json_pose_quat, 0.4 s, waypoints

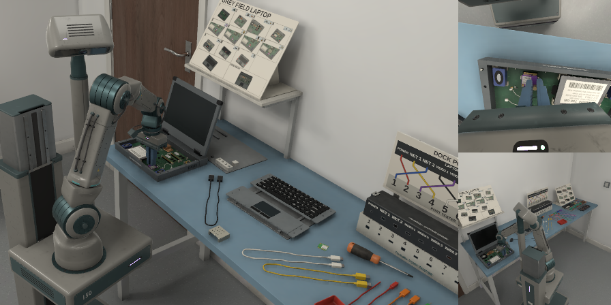R -34 420 31, 0 -1 -100, -100 2 0, 8. Base. Camera 1124 -801 1013, -49 73 -48, 80 59 8
{"arm": {"position": [-0.034, 0.420, 0.031], "rotation": [0.001, 0.701, -0.713, 0.003], "gripper": 0.008}, "base": [0.000, 0.000, 0.000]}

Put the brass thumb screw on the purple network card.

{"arm": {"position": [-0.039, 0.425, 0.030], "rotation": [0.001, 0.342, -0.940, 0.000], "gripper": 0.007}}
